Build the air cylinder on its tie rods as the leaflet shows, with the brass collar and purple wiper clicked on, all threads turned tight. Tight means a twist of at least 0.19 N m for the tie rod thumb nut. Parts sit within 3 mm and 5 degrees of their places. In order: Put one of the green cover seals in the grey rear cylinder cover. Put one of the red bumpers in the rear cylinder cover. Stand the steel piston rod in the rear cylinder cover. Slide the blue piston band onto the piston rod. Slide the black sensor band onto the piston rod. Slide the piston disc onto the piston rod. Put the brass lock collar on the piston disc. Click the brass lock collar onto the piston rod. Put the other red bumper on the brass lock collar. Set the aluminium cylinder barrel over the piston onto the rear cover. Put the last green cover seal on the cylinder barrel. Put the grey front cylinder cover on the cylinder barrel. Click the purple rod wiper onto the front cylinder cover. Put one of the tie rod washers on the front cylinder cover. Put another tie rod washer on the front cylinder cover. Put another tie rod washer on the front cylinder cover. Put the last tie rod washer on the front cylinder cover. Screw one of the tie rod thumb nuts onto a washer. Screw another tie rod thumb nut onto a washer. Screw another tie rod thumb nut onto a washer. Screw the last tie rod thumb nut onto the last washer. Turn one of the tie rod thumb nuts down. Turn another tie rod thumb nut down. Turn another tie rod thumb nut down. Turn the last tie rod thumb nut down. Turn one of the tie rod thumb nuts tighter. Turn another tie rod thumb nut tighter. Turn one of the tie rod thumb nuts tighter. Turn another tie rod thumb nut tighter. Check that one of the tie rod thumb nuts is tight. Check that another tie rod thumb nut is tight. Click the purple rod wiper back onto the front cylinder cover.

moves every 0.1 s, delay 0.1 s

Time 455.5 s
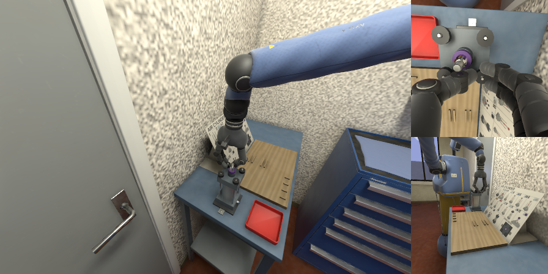C534 R528605364500600500416499554008t500484675i515510676m485520678e625486327

Rt500498500i500502500m500502500
Rt500497500i500503500m500502500
Rt500497500i500504500m500503500
Rt500493501i500512501m500504500
Ri500515502m500504499
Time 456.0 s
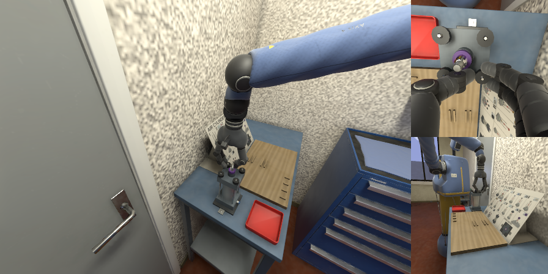C534 R528605363500600500416500554014t500481675i515512676m485523679e625486327

Ri500517502m500502499
Rt500498501i500518503m500499500
R500497502i500512501
R498487498500499499500i500499500
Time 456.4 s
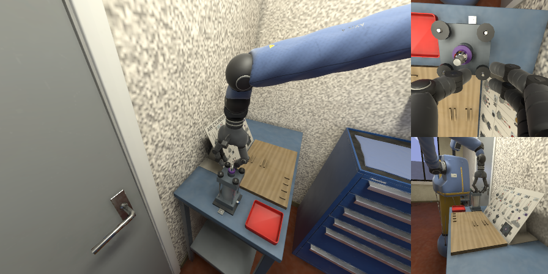C534 R528605365500600500417500555030t500475676i515530678m485526678e625486326

R498476497500495499500i500494500
R498476496500484500500i500493500e500485489
R499483496500473500500e501486489
R500488495500466499500e500489491
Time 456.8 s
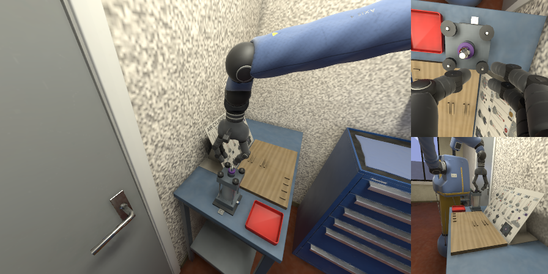C534 R528597364500600500409500541028t500475677i515526678m485525678e625480322

R500488494500465499500e500490491
R499488493499465500500e501489491
R499488492499465500500e501489491
R500489492500465499500e501490491
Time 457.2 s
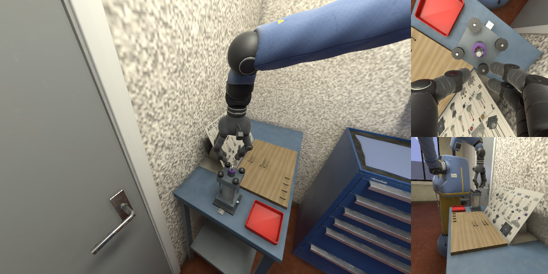C534 R528593362500600500400500497028t500475677i515525678m485525678e624476319

R500490491500465499500e501491491
R499490491500465500500e502491490
R500491491500465500500e502491490
R501491490500465499500
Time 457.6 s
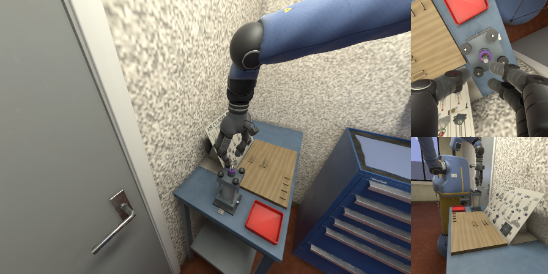C534 R529589359500600500415500448028t500475677i515525678m485525678e624471315

R500490490500465499500
R499491489499465500500e502492490
R500492489499465500500
R500493489500465500500
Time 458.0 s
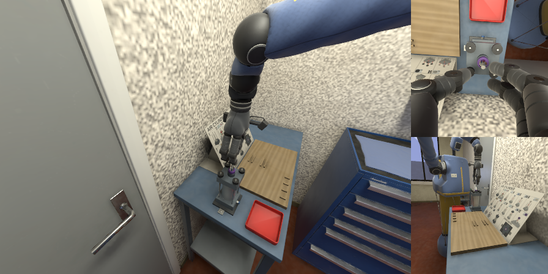C534 R529585354500600500458500409028t500475677i515525678m485525678e625465309

R500494488500465499500
R500495487500465499500e502492490
R500498487500465500500e502493490
R500501487500465500500
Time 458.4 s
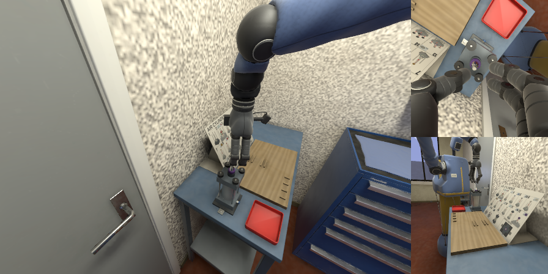C534 R530583349500600500509500400028t500475677i515525678m485525678e625462305

R500503488500466499500
R500505490499465499500
R500507491499465500500e502500498
R500509493500465500500e502500498
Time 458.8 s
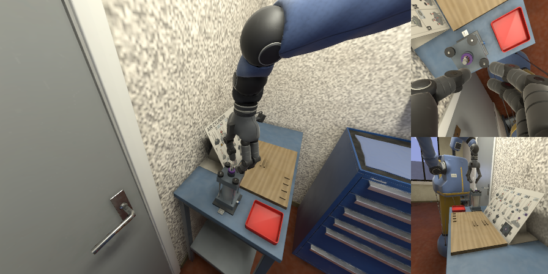C534 R531585345500600500557500418028t500475677i515525678m485525678e626461304

R500510493500465500500e501502501
R499511495500465500500e501504503
R499511496500465500500e500504504
R499511497500465500500e500504504
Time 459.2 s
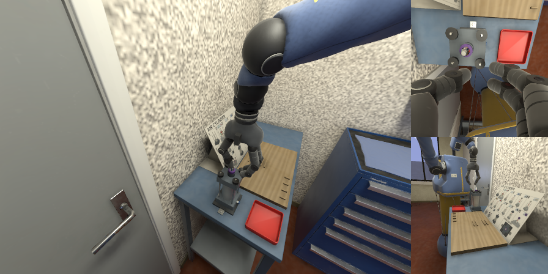C534 R531589343500600500587500451028t500475677i515525678m485525678e625461304

R499511497500465500500e499504504
R499511497500465500500e499504504
R499511498500465499500e499504505
R499511499500465500500e499504505
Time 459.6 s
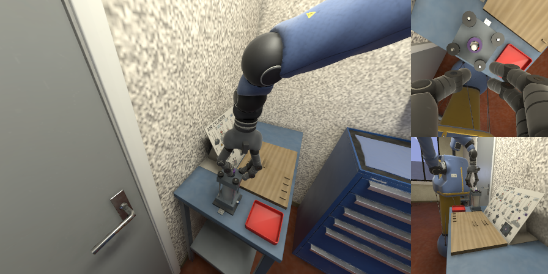C534 R531595342500600500600500501028t500475677i515525678m485525678e624462306

R498510499500467500500
R499506499500478500500
R499502499
hold
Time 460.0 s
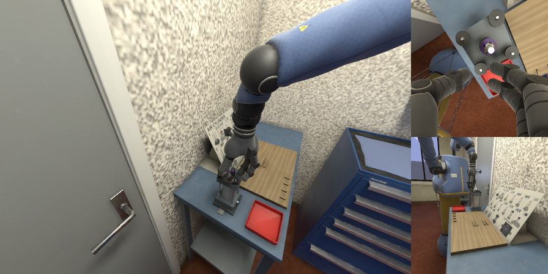C534 R531599342500600500589500545028t500475677i515525678m485525678e623463308

hold
R498504500
R497510500
R497512500
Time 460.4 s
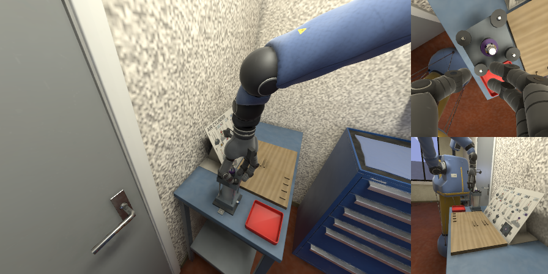C534 R531601342500600500589500545028t500475677i515525678m485525678e623464310

R498510499
R499505499
R499501499501500500500
hold
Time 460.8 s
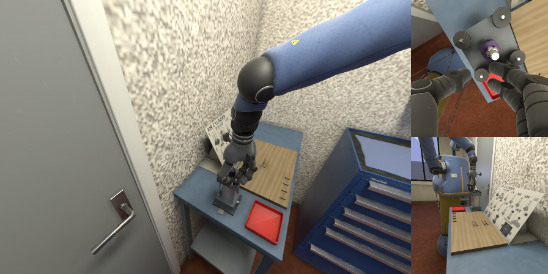C534 R531604342500600500590500545028t500475677i515525678m485525678e622466312

hold
Rt500505500i500496500m500495500
Ri500495500m500494500
Rt500505500i500495500m500494500
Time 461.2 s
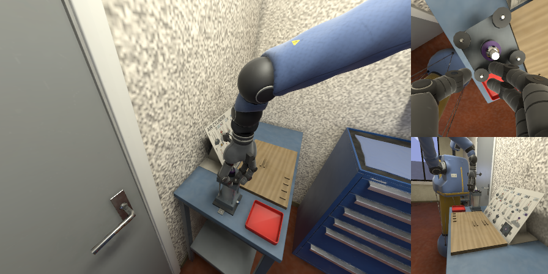C534 R531604342500600500590500545023t500477677i515523678m485522678e622466312

Rt500505500i500495500m500494500
Rt500505500i500495500m500494500
Rt500500499i500499500m500494500
Rt500507497i500495498m500495498
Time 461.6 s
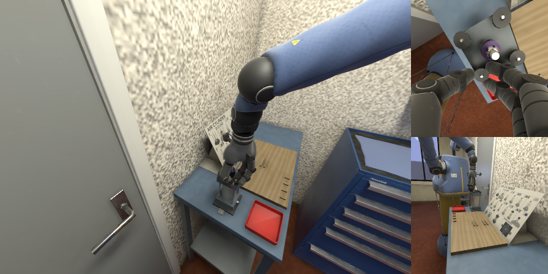C534 R531604342500600500590500544014t500480677i515519678m485516679e622466312

Rt500520491i500485494m500486494
Rt500530485i500477490m500479489
hold
R499499499500502500500t500531483i500475489m500478489
R499498499500514500500t500532483i500475488m500477489e502501500
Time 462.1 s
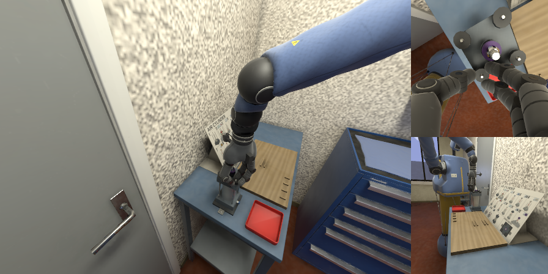C534 R531605342500600500590500543010t500483676i515517678m485514677e622466312

R499498498500527500500
R498498498500534500500t500531483
R498498497500536500500e504505501
R498498497500537500500
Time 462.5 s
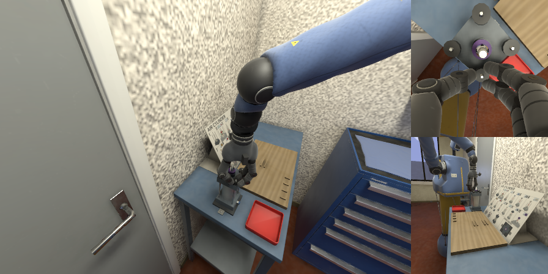C534 R530605342500600500600500501009t500484676i515515677m485516678e623467312

R497498496500537500500i500478490m500474488e503504502
R497498496500537501500e503505503
R496498496500535501500e503505503
R496498496500523500500
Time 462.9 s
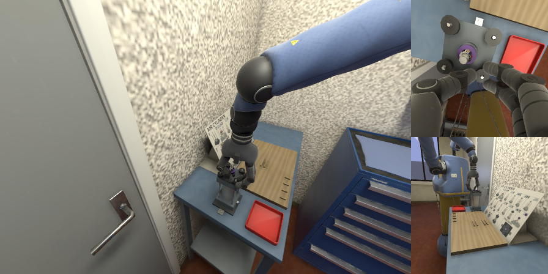C534 R530605343500600501591500458010t500484676i515514677m485517678e623468312

R496498494500510500500
hold
hold
Rt500524488i500486493m500478491
Rt500508497i500495498m500492498
